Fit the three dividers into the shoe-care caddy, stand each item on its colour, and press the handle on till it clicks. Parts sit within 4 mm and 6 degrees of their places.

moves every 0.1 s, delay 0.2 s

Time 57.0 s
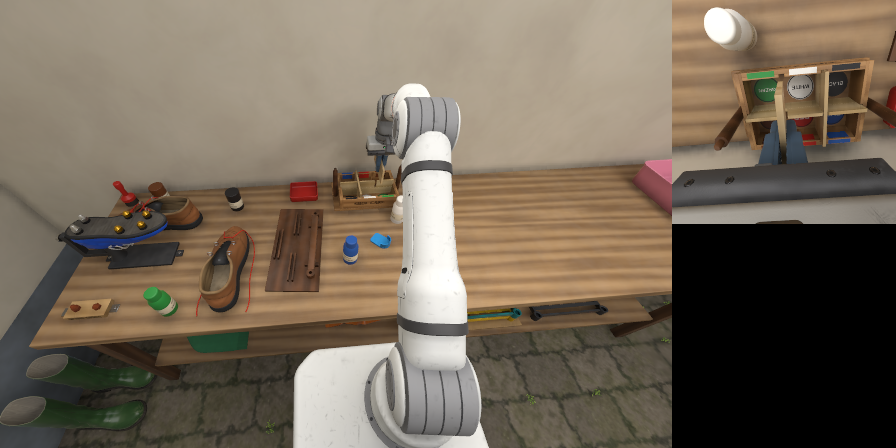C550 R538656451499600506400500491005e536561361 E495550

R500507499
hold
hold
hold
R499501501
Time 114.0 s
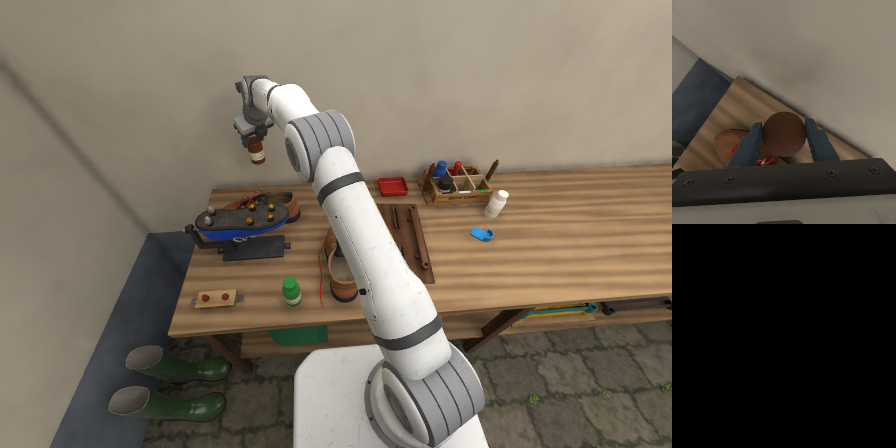C550 R431626454467587537574499567050e493563351 E495550

R559496499500505500500
R559495499500505500500
R558495499500505500500
R558495499499505500500
R559496499500505499500
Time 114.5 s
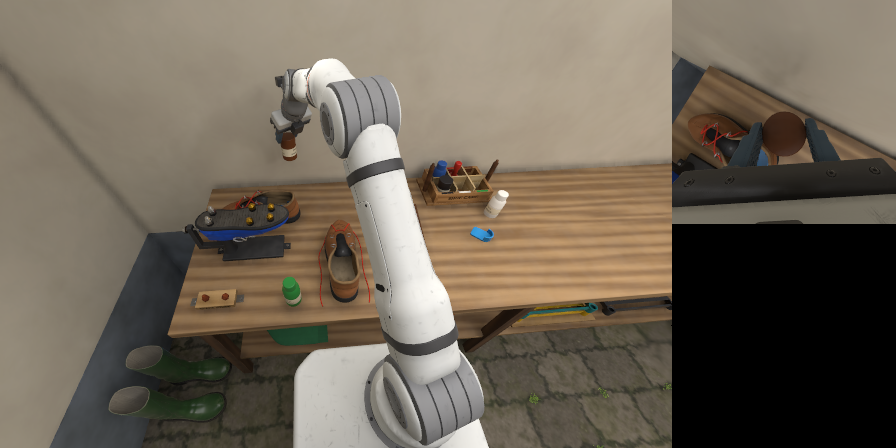C550 R460623454470587540580500560050e508548347 E495550

R559495499500505499500
R559495499500505500500
R558495499500505500500
R558495499500505500500
R558495498500505499500
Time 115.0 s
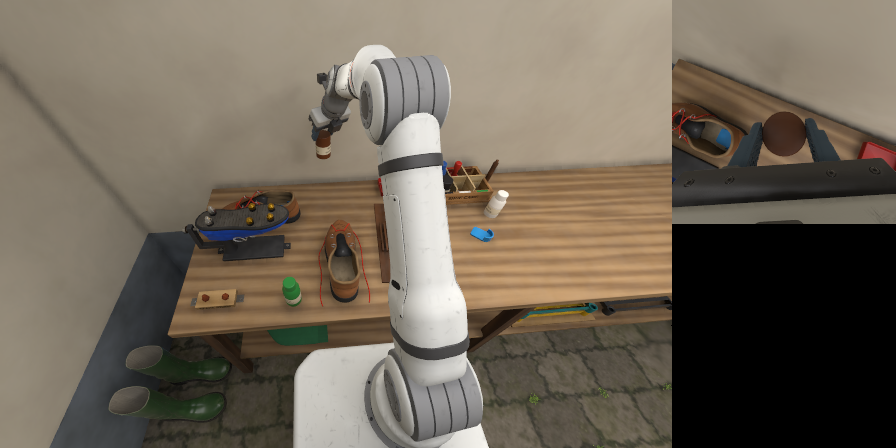C550 R490621454473587542585500553050e521540343 E495550

R559495499500505500500
R559496499500505500500
R559496499500505500500
R559496499500505499500
R559495498500505500500
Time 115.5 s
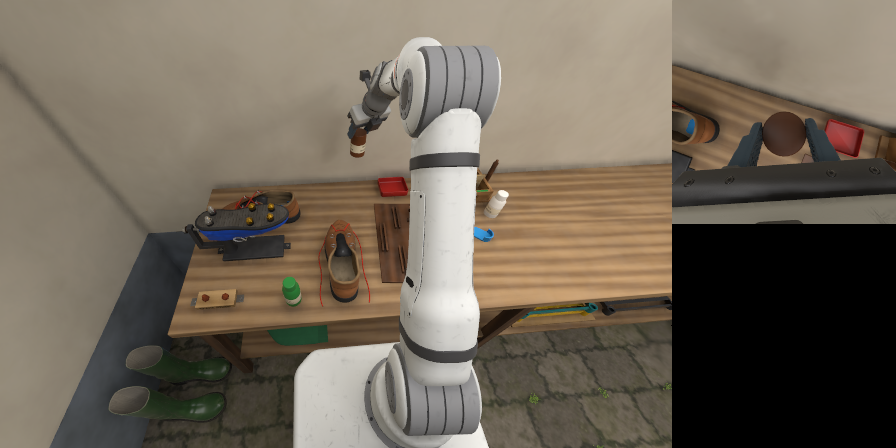C550 R519619454477587544589500546050e533537340 E495550

R558495499500505500500
R557495499500505500500
R551496499500505499500
R542496499500504500500
R525498499
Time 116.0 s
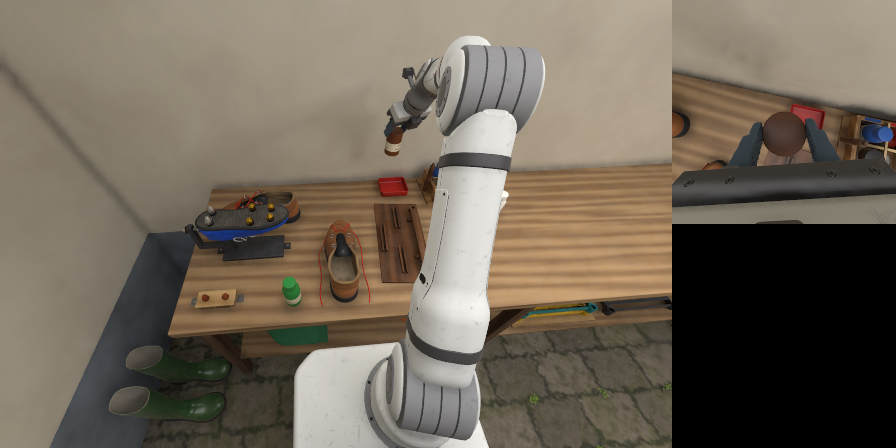C550 R548617453481587546592500538050e544536339 E495550

hold
hold
hold
hold
R500489500
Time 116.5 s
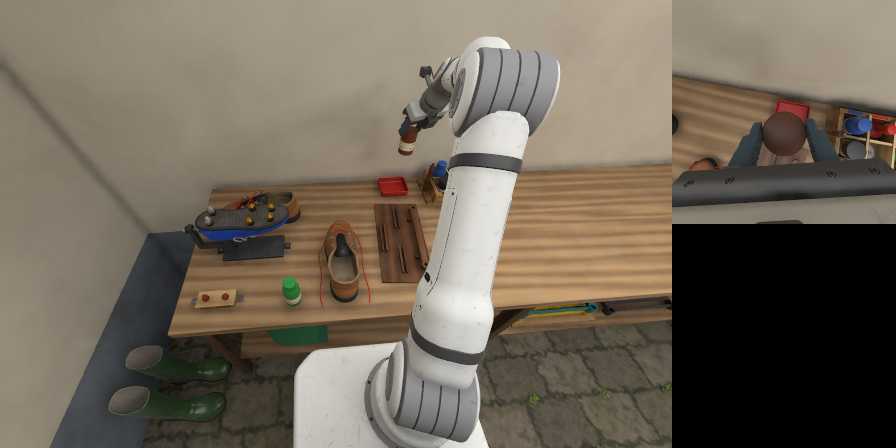C550 R557617453482587546593500536050e549537339 E495550

R500481500
R500483500
R500493499
R500499500
hold
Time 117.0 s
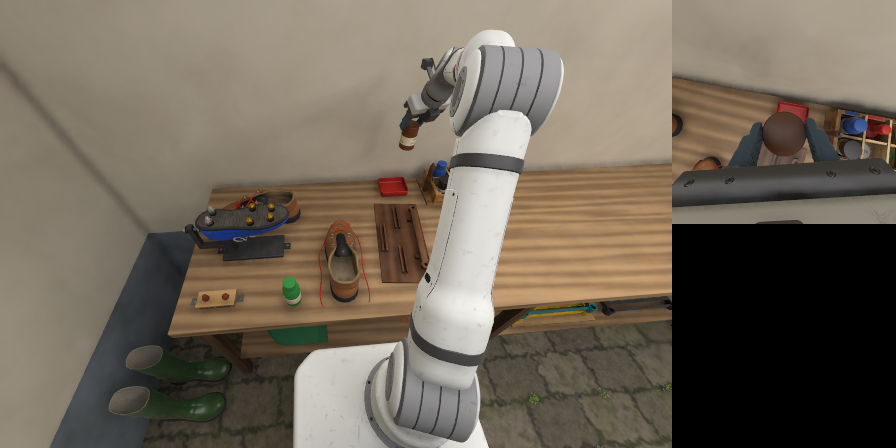C550 R557612454482587546593500536050e548536338 E495550

hold
B500500501
B499500506
B497500514
B495500525
R499499499 B494500536
R498499500 B493501545
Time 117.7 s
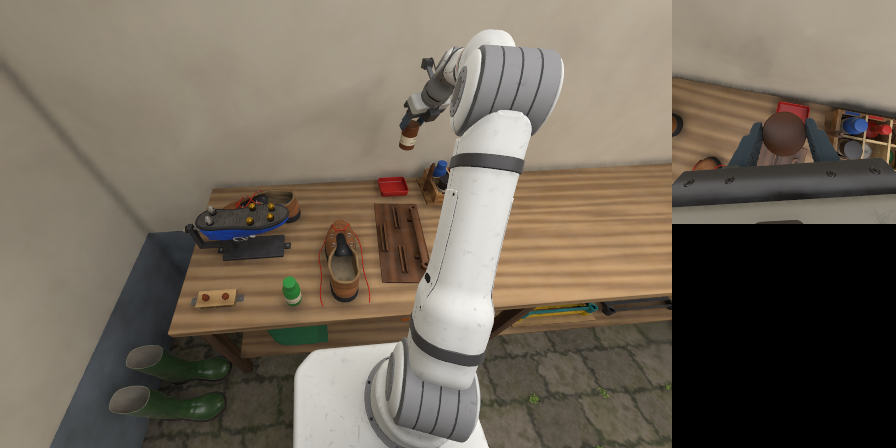C550 R557612453482587546593500536050e548536338 E495550

B491501555
R499499499 B490502565
R499499499 B489503575
B488504584
R499500501 B486504594
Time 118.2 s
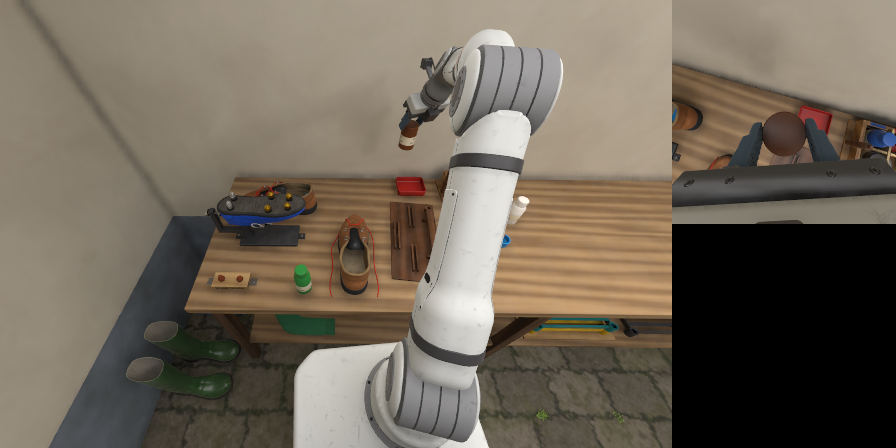C550 R556612454482587546593500536050e547536338 E495550

R499499500 B486505604
B485507612
R498500500 B485508620
B484509627
B484511634
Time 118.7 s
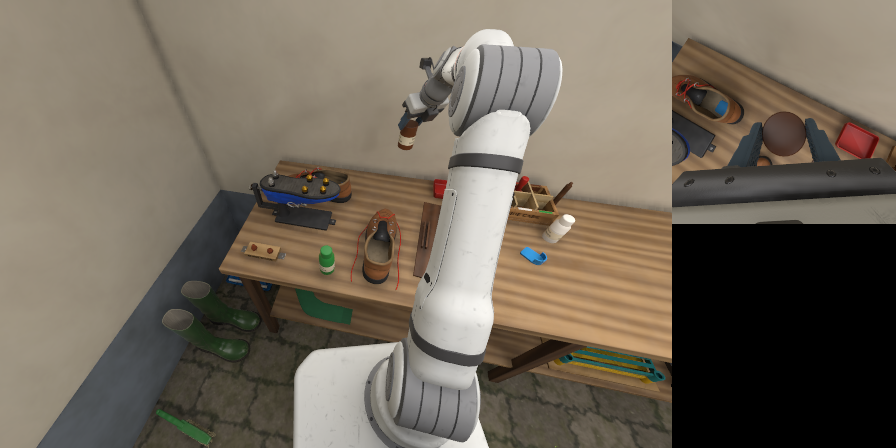C550 R556611454482587546593500536050e548536338 E495550

R499499500 B484512640
R499500500 B484514645
R500499499 B486516648
B487518650
R498500501500499499500 B487517652
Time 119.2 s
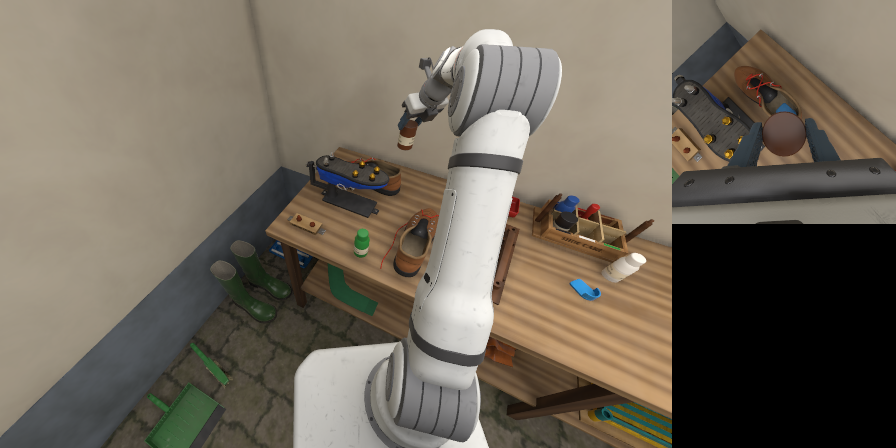C550 R555612454482587546593500536050e547536338 E495550

B487519650
R500499500500500500500 B487523642
B486524638
R502499499 B486526638
B487529632
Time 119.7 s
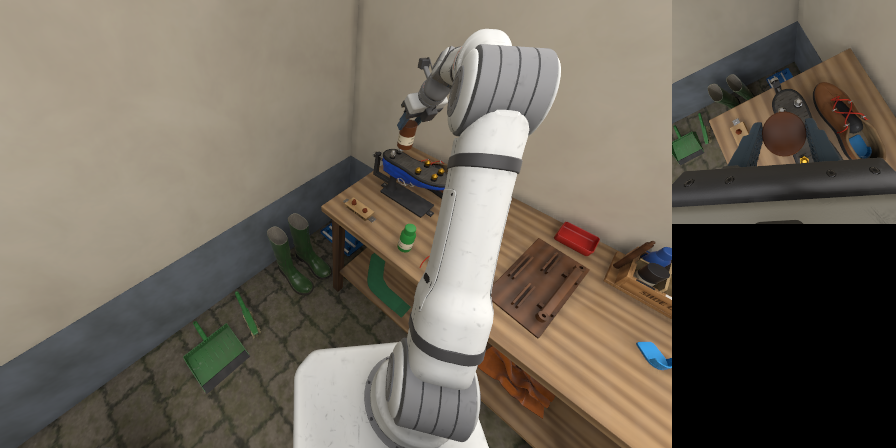C550 R555612454483587546593499536050e548536338 E495550

B487531627
B487532623
B488535614
R500500500 B489537604
B490538595
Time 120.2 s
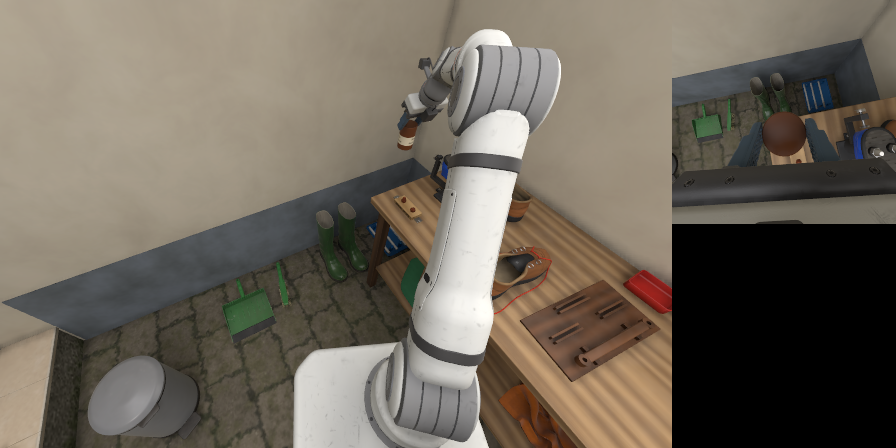C550 R555612454482587546593500536050e546536338 E495550

B491541582
R500500500 B492543567
B493544553
R503499499 B493545544
R500499500 B494546533
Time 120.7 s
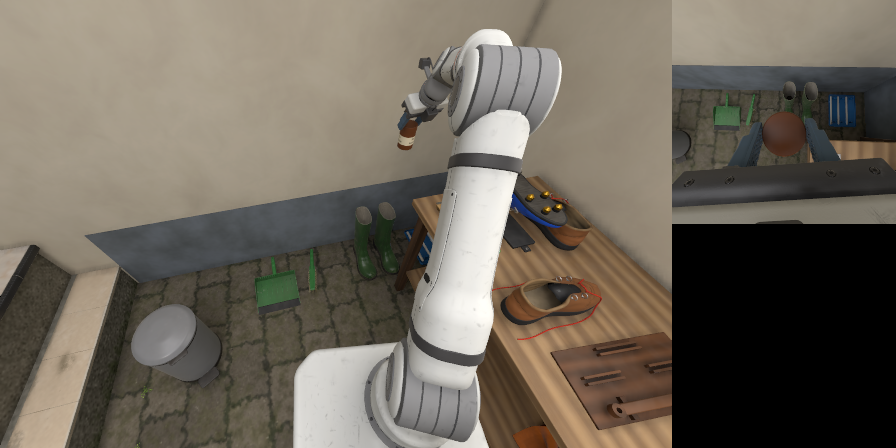C550 R556612453483587546593499536050e548536338 E495550

R502500500
B492548509
R501500500500501500500 B485549491
B475548480
B465546476
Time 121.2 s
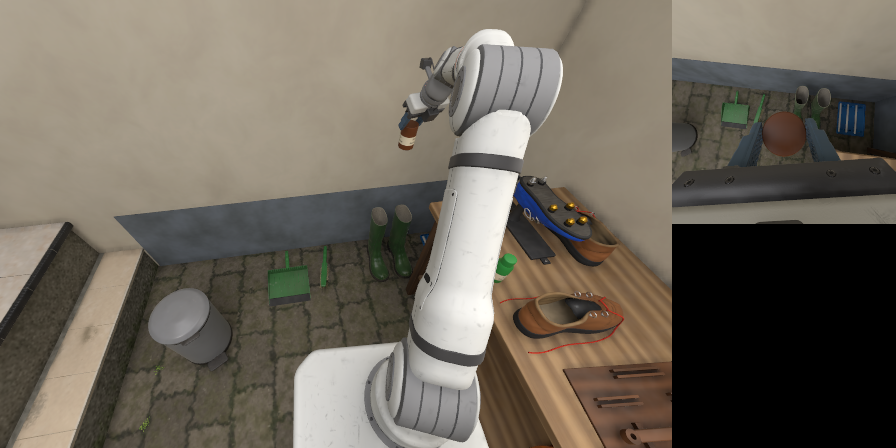C550 R556612453483587546593499536050e548536338 E495550

R500498499 B457544468
B450543454
R502499499 B443542441
R501499498 B437540432
R501499499 B433538426
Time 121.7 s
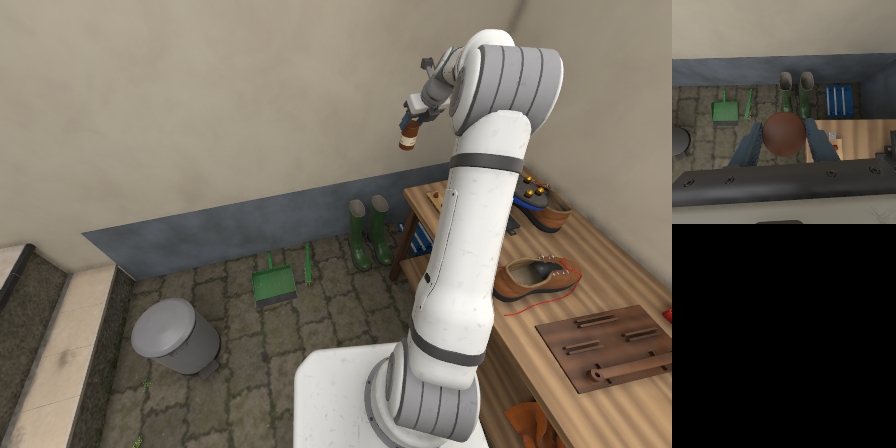C550 R557612453483587546594500535050e548536338 E495550

B430536418
R501499500 B428534412
R501499499 B428532408
B429528412
R500500500 B433525416
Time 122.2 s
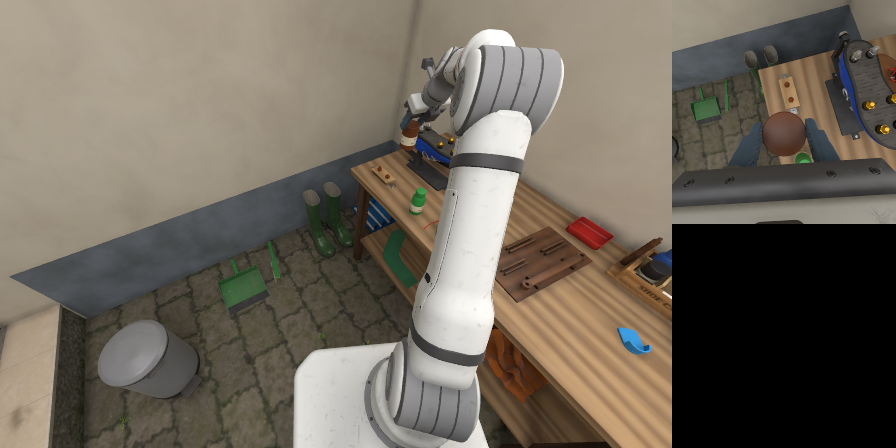C550 R557612453483587546594500535050e548536338 E495550

B437523419
B444521425
B452519433
B459519446
R497499500 B467517460
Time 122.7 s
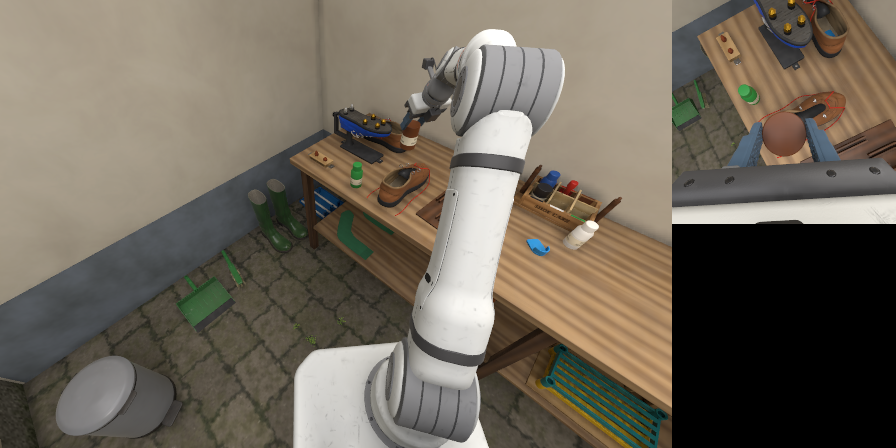C550 R557611453483587546594500535050e548536338 E495550

R498500501 B477516475
B486515489
R498500501
hold
hold
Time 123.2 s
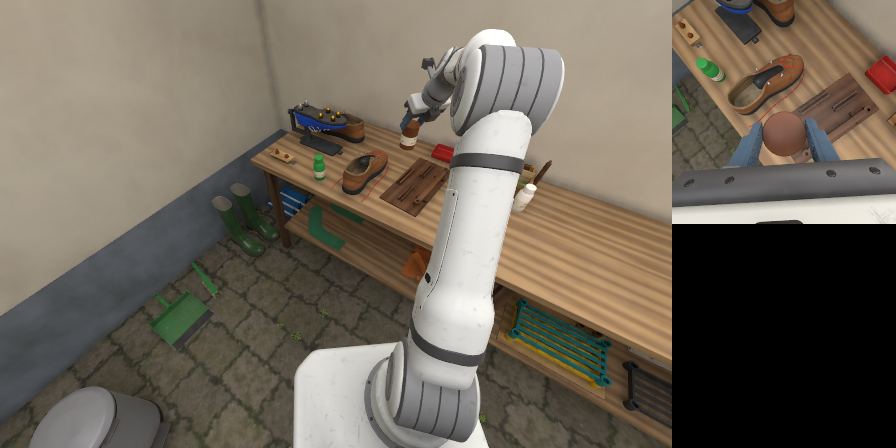C550 R557611454482587546594500535050e548536338 E495550

hold
hold
R500500500
R500500500
hold
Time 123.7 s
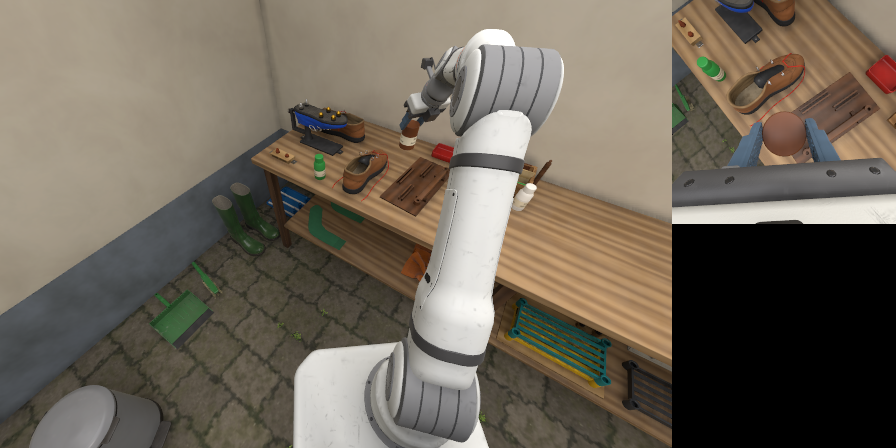C550 R557611453483587546594500535050e548536338 E495550

hold
B501500499
B505500494
B511500485
B519500473
R501501501 B525499458
R502500500 B531498441
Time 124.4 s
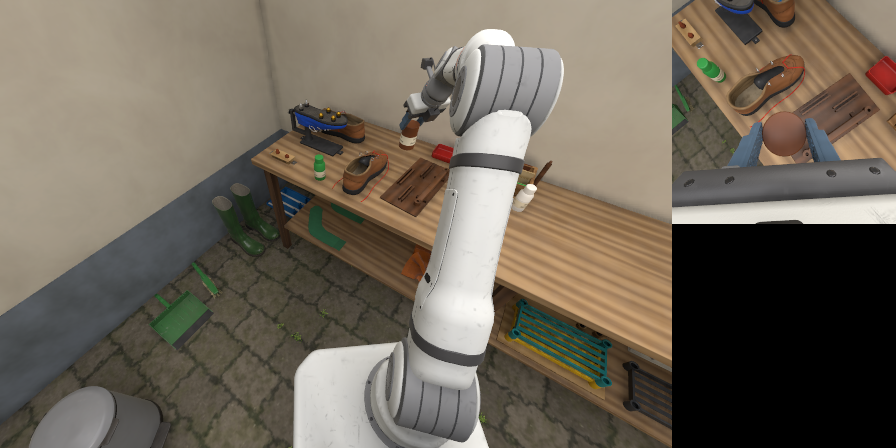C550 R557611454483587546594500535050e548536338 E495550

R503500500 B537496428
B542494419
R501500500 B547492412
B550490407
R502500500 B553487409
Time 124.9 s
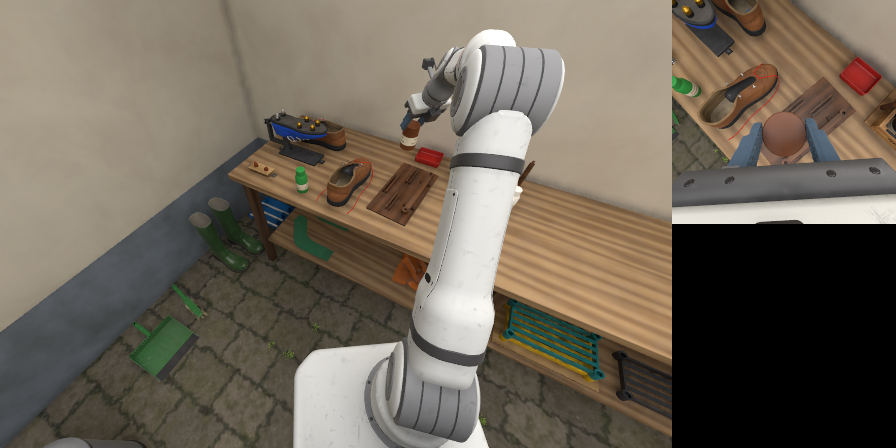C550 R557612453483587546594500535050e548536338 E495550

B553485412
B554483420
B552481429
R499499500 B550479437
B546476443
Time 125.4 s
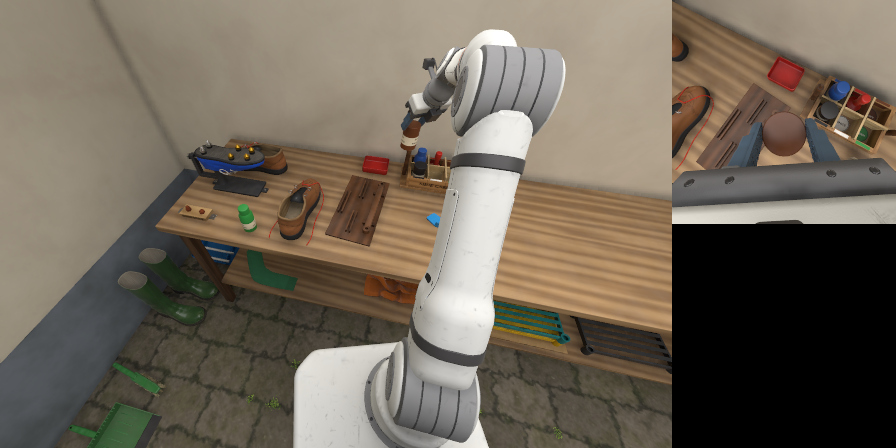C550 R558612453483587546594500535050e550536340 E495550

B542474449
B536473454
B530471464
R499499499 B523469474
B517467483
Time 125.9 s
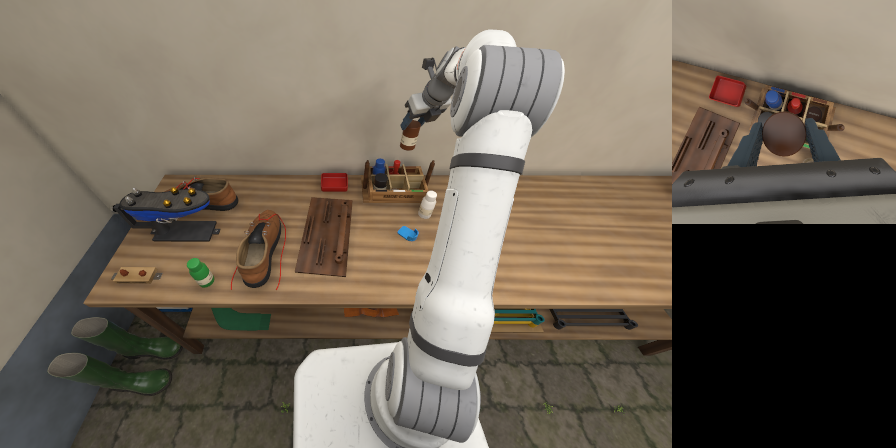C550 R558612453483587546594500535050e549536338 E495550

R499499499 B510466493
hold
hold
R498498498
hold
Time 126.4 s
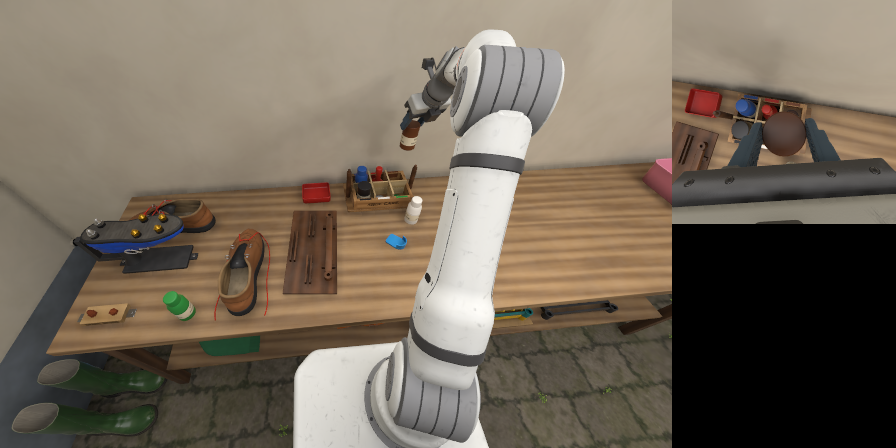C550 R557612453483587546594500535050e548536337 E495550

hold
R500499500
hold
hold
hold
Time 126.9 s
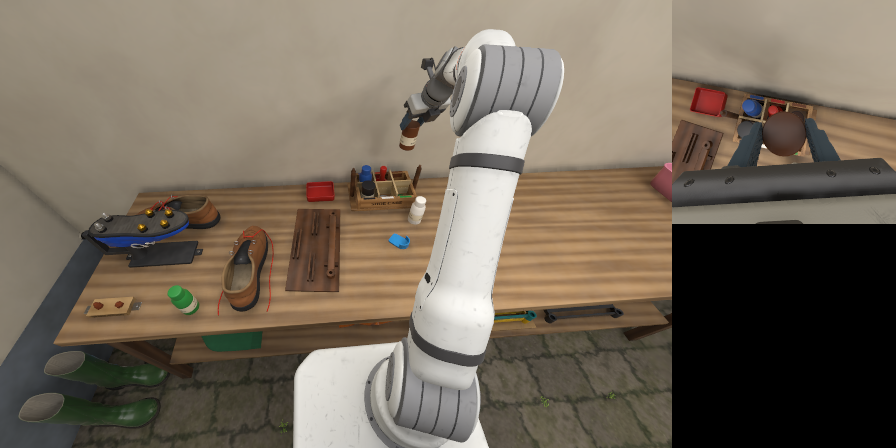C550 R557612453483587546594500535050e548536338 E495550

hold
R501508504 B500500500
R503518509
R506532516
R505539519
R505545520
R506546519
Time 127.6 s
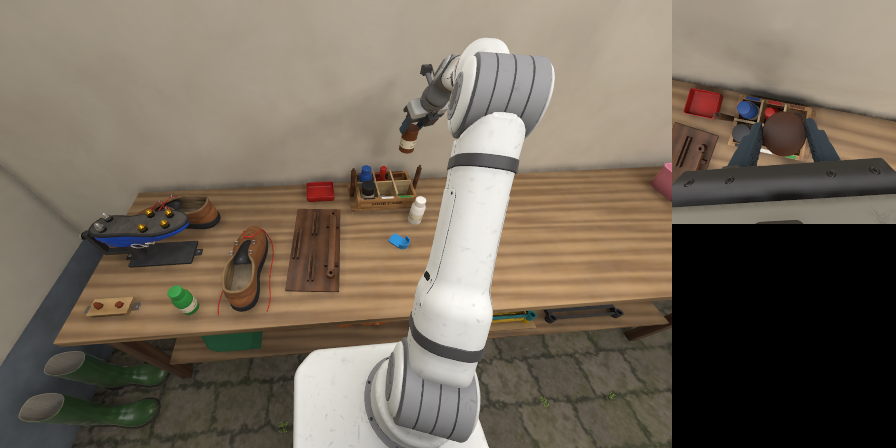C550 R558616456483587546594500535050e549540342 E495550

R505546515
R503544510
R501542505
R501542502
R501542500
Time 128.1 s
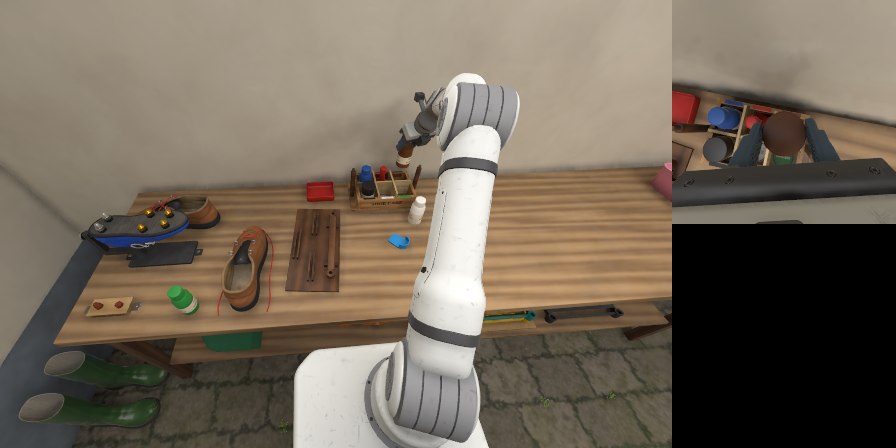C550 R560641465483587546594500535050e552553354 E495550

R500540500
R500534500
R500526499
R500514499
hold
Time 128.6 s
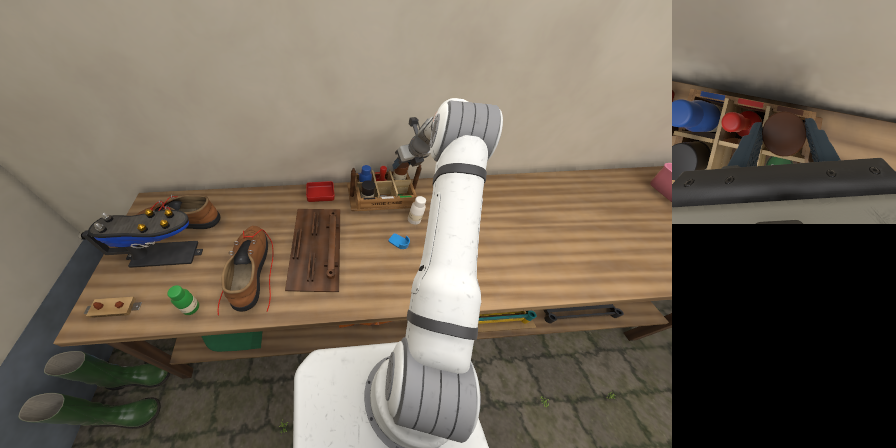C550 R561662466483587546594500535050e553563360 E495550

hold
hold
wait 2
R500498500
hold
hold
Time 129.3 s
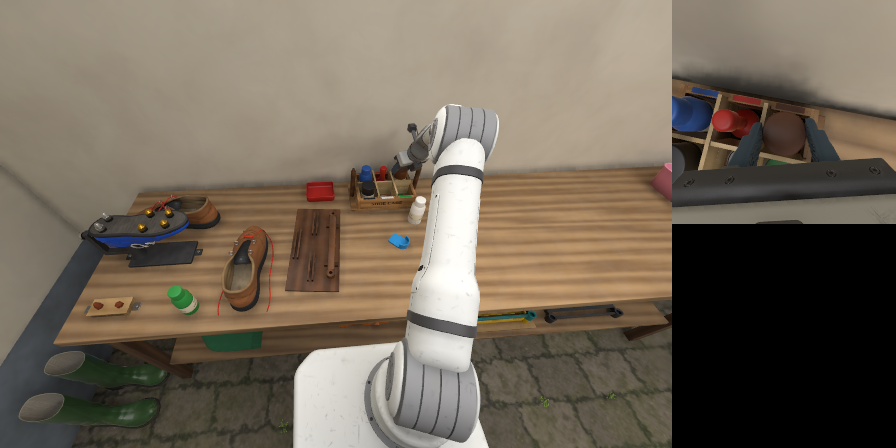C550 R560665466483587546594500535050e554565361 E495550

hold
R500503499
R500507499
R500509499
R500507499
R500504499
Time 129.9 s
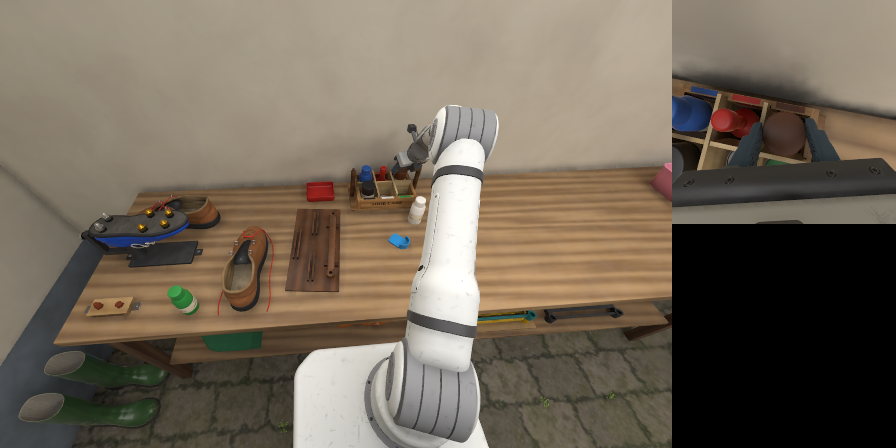C550 R560666466483587546594500535050e554565361 E495550

hold
hold
R500500500500500500510
R500500500500500500508
hold
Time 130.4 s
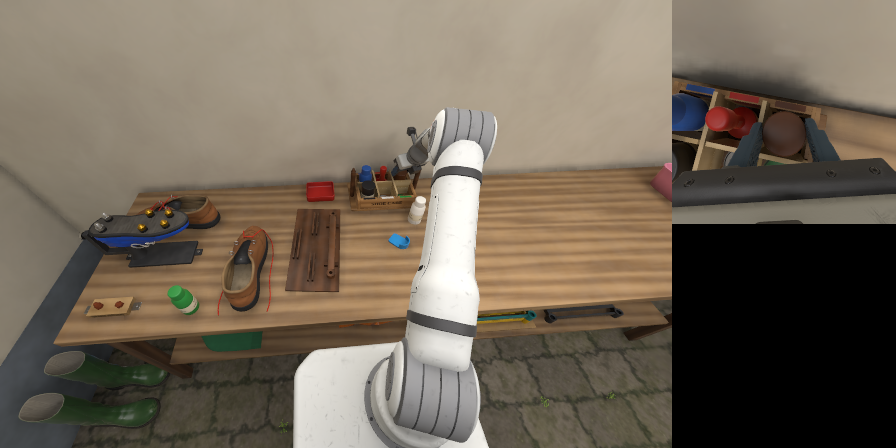C550 R561668466483587546594500535050e554566362 E495550

hold
R500500500
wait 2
R500488500
R500475499
R501459496
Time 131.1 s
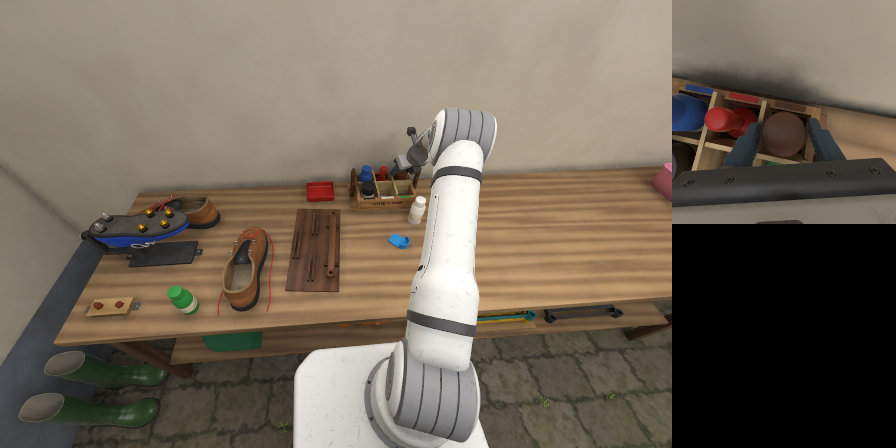C550 R561668466483587546594500535058e554566362 E495550

R502453490500501500503
R506454478501502500500
R509462465502502501500
R513477454502503501500
R515490448502504501500
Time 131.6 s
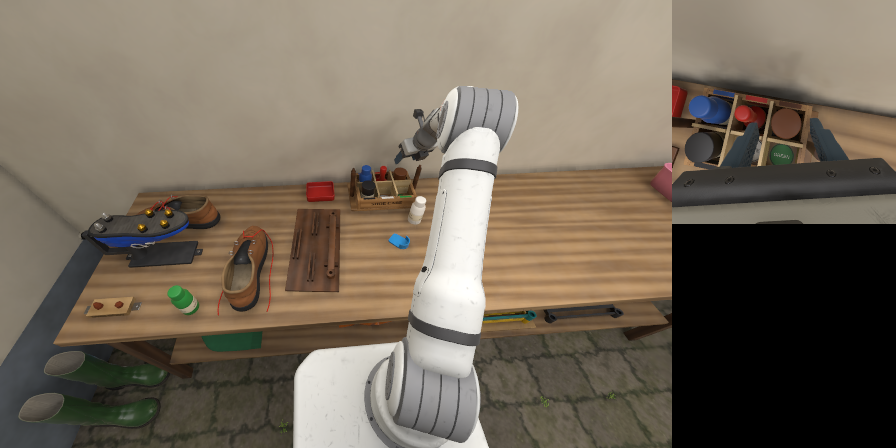C550 R562649460484586547594499534061e553554354 E495550

R514499445502504500500
R515501444502504500500
R514502445502504501500
R514503447502504501500
R512507457
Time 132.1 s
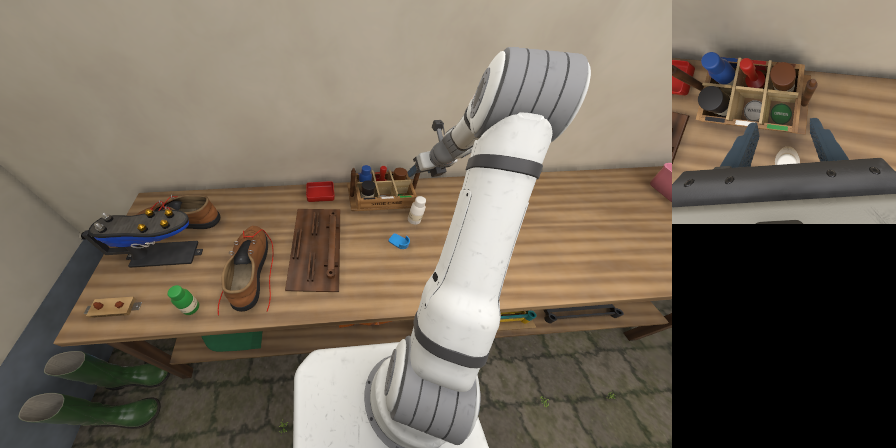C550 R569645437486584552596499528061e555537337 E495550

R508511470501502500500
R504510485
hold
hold
hold
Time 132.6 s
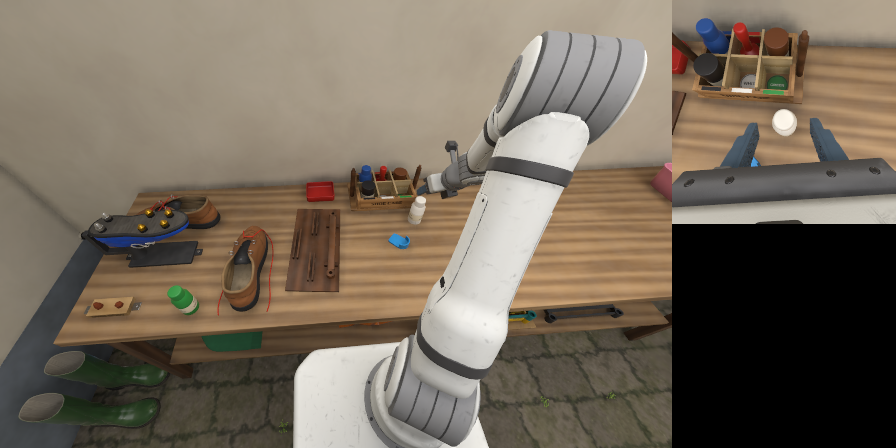C550 R574648418487583555597499524061e557531327 E495550

hold
hold
R498510504500500500489
R497522509
R496533513
R496535513
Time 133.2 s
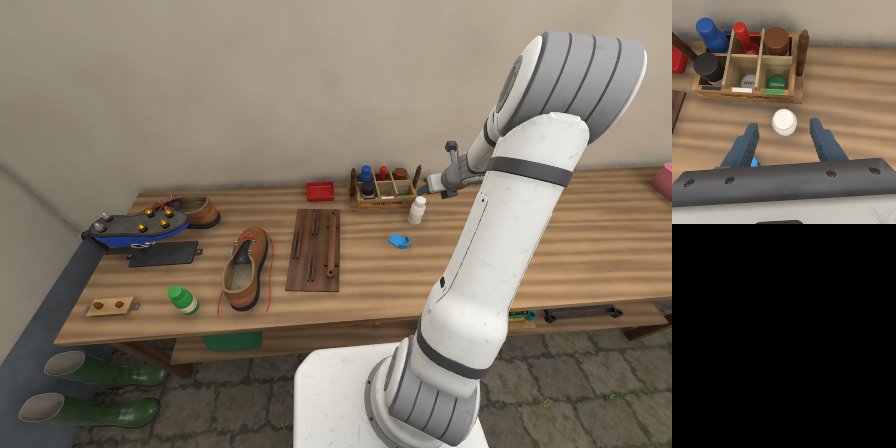C550 R574649418487583555597499524061e557531329 E495550

R496533510
R497527508
R499516504
R500506501
hold
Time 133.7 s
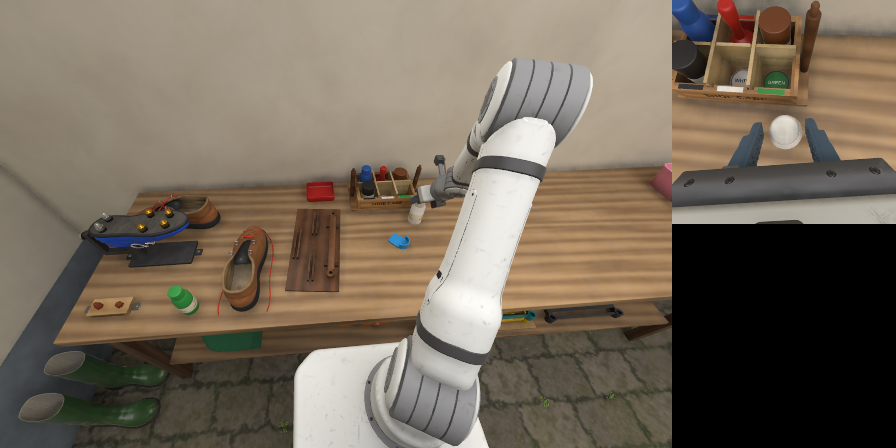C550 R572665424487583554597500524050e560541340 E495550

R501499500500500500481
hold
hold
hold
R500500500
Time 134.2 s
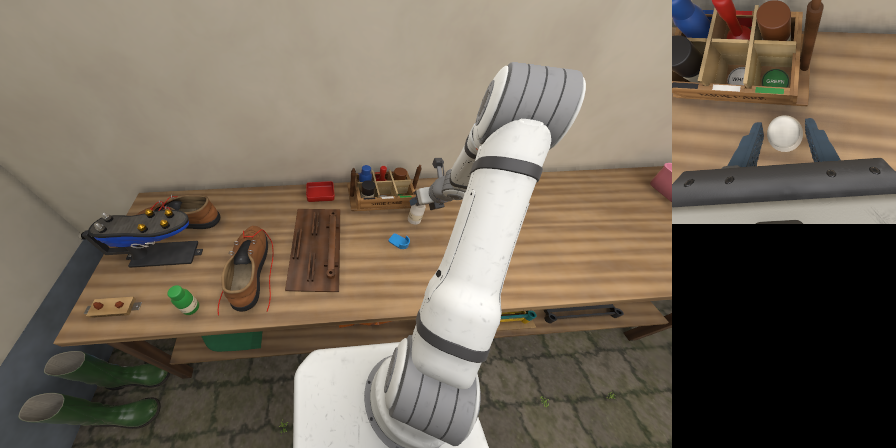C550 R572667424487583554597499524047e560542341 E495550

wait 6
R500501500
hold
hold
R500490500
R500477500
R500460500
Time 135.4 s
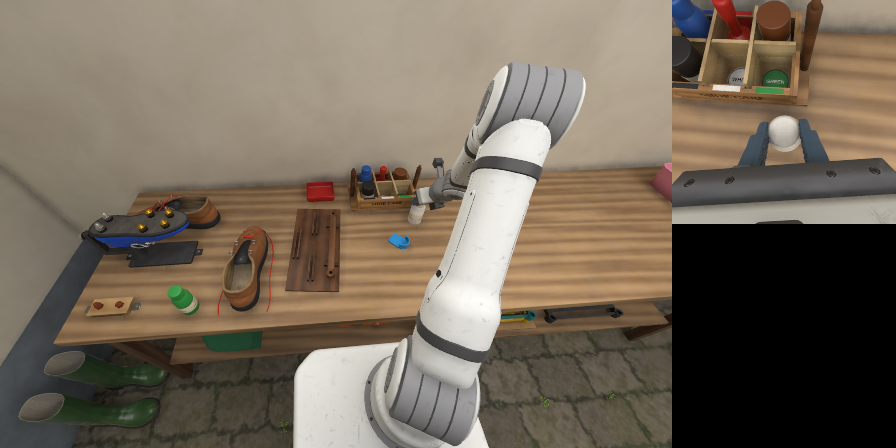C550 R572667424487583554597499524035e560542341 E495550

R499450500
R499444501
R497443503500499500500
R491445508500498500500
R483451515500496500500
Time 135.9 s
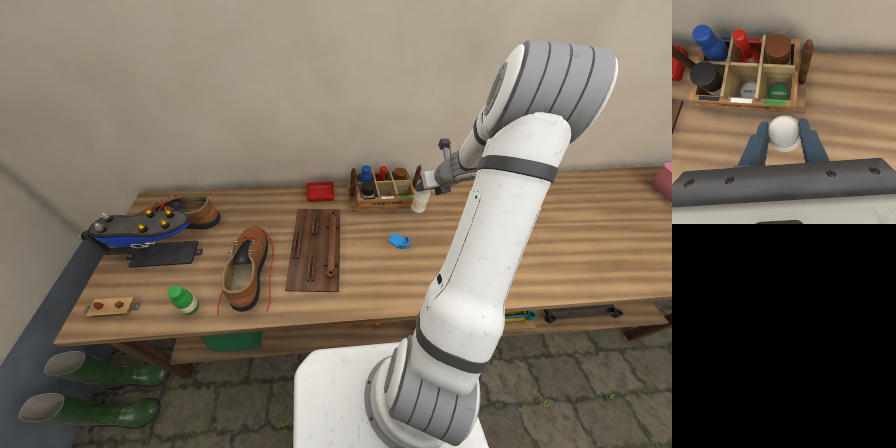C550 R571648424487583555597499524035e556533331 E495550

R472463524500494500500
R464477532500493500500
R458490536500492500500
R458497536500491500500
R464500531501492501500
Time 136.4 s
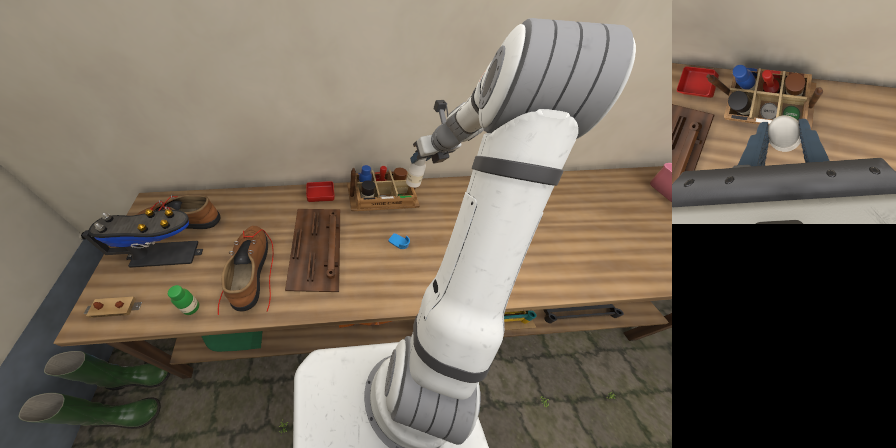C550 R561626433483583553595499531035e549528326 E495550

R472501524501494501500
R484501514
hold
R499499500
hold
